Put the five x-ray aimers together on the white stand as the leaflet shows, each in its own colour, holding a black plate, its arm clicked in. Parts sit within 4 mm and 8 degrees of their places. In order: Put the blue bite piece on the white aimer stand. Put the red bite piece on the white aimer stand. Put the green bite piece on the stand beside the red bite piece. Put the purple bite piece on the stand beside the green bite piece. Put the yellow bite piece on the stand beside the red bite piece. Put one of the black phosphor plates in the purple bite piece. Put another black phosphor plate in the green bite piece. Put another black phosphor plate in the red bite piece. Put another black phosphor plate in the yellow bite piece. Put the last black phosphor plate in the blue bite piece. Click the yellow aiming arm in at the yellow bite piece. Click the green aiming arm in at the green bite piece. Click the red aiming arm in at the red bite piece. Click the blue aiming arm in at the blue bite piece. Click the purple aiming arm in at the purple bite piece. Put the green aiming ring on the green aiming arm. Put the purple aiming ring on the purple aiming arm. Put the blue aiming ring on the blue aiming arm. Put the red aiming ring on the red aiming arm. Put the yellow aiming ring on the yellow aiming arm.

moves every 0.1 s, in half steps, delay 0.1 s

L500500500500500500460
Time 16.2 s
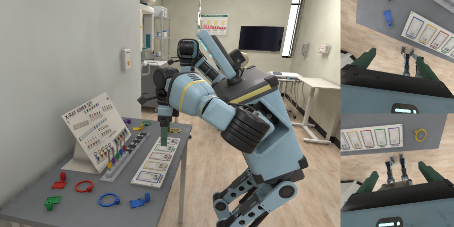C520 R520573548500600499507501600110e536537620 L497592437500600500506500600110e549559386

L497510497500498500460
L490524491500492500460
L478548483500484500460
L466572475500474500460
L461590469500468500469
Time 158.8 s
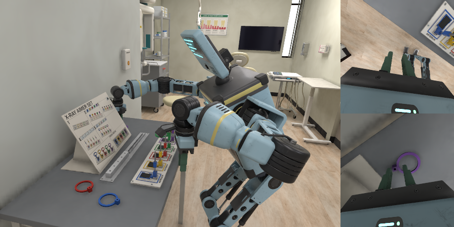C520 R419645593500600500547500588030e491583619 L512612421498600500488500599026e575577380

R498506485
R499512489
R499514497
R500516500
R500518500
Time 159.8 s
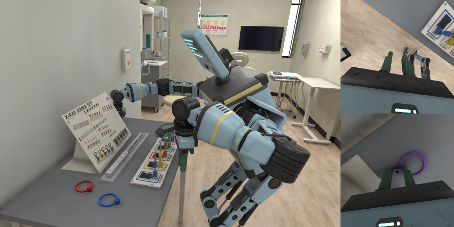C520 R419650591500600500547500588030e490586617 L513612421498600500488500599026e575577380

hold
R500500500
hold
hold
hold
R502482501500498500500
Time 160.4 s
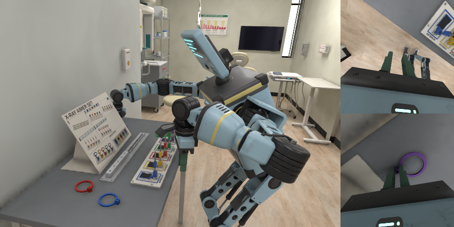C520 R419650591500600500547500588013e490585617 L513612421498600500488500599026e575577380

R508462502500492500500e505474512
R532444504500476500500
R561434504500462500500
R585434501500452500500
R595438492499446497500
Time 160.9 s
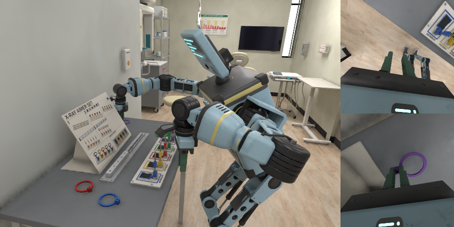C520 R426639592499600500531500595013e494579626 L512612421498600500488500599026e575576380

R596440480499444497500e540468554
R596442467501444498500
R593444456501442498500
R589446448501442498500
R585448441501444498500
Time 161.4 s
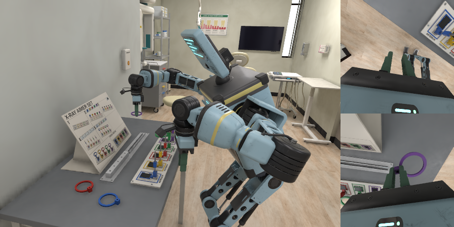C520 R452622585499600500479500598013e505571640 L513612421498600500488500599026e575576380

R583450434501444498500e497474489
R583454429501446498500e493468481
R585456430501448498500
R587462429501448498500
R589470429499448497500
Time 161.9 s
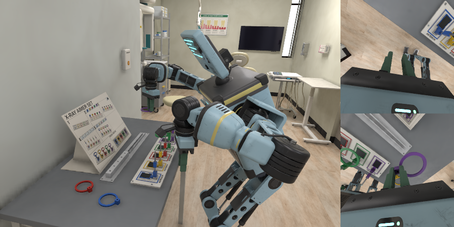C520 R477608565499600500429499571013e503562635 L513612421498600500488500599026e575577380

R593480435499450497500
R596490440501450498500e481476459
R589510450501452498500e481482459
R574526462499458497500
R546534479499472497500
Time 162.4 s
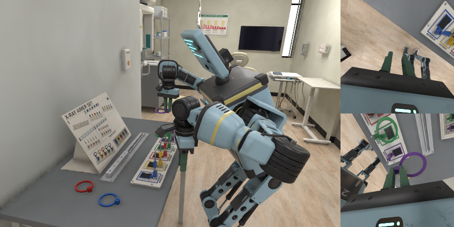C520 R499605550499600500406499535013e499558626 L513612421498600500488500599026e575576380

R517530493499486497500
R503518499
R500508500500498500500
hold
hold
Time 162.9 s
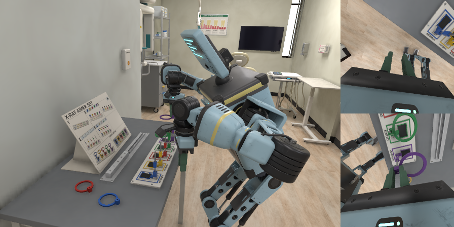C520 R506611547500600500402500521013e497561623 L512612421498600500488500599026e575576380

hold
R499510502
R499518502498500499500
R500520500
R500518500
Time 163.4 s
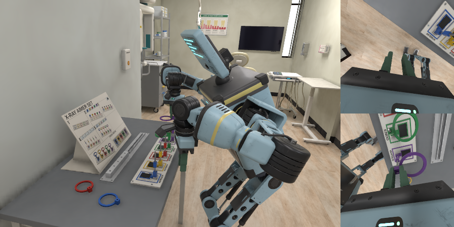C520 R506613547501600499402501521013e496562624 L513612421498600500488500599026e575576380

R500524500
R500532500
R500536500
R501536498
R501532498
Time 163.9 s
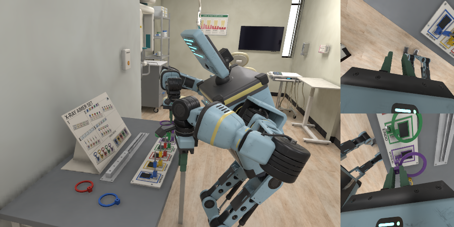C520 R506621547501600499402501521013e495566624 L513612421498600500488500599026e575576380

R500524500499500502500
R500516500e500502500
R500510500
hold
hold
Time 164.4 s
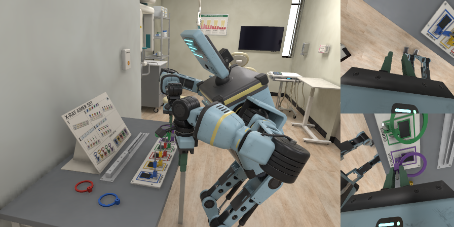C520 R506627547500600499402500521013e494569623 L513612421498600500488500599026e575577380

hold
R500500500500500500517
hold
hold
hold
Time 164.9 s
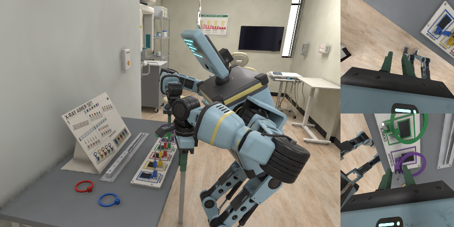C520 R506627547500600499402500521030e494569623 L512612421498600500488500599026e575577380

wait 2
R500486500 L482504499500492500500
R501474504500504500500 L460510500500482500500
R502472526501516498500 L430522502501468498500
R504472554501528498500 L406530500502454501504
R495468582500538500500 L395536501500448500500
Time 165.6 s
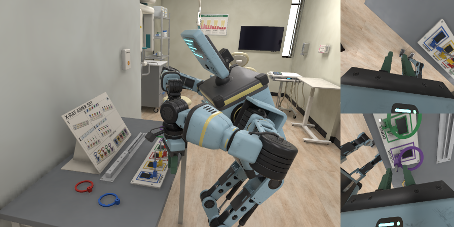C520 R506622551500600499404501529030e496567626 L501616421499600500469500595026e568575381

R483468602500548500500e577498601 L393540500500444500500e418488527
R461472605500556500500 L393542502499444502500
R443478597501560498500 L393542500499446502500
R426490590503562499500 L396550499501448503500
R417496585502564501500 L398556500501450503500
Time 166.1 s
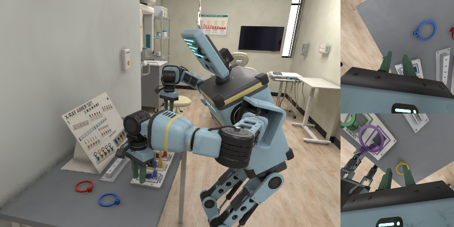C520 R497615578500600498430501572030e515569650 L472627420500600500426500567030e545574390

R428498591502566501500 L414564501499454502500
R445496602502564501500 L433568500499458502500
R474492605502552501500 L463556499499474502500e470518524
R499488598500538500500 L487536500499488502500
R509488574500524500500 L498518499
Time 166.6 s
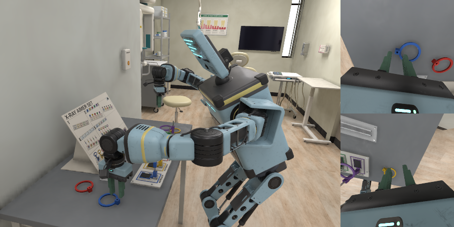C520 R483613605500600499478501598030e529575661 L454643420500600499408500538030e528580401

R507492544502512501500 L500508500
R502496520
hold
hold
hold
L501510498500502500500
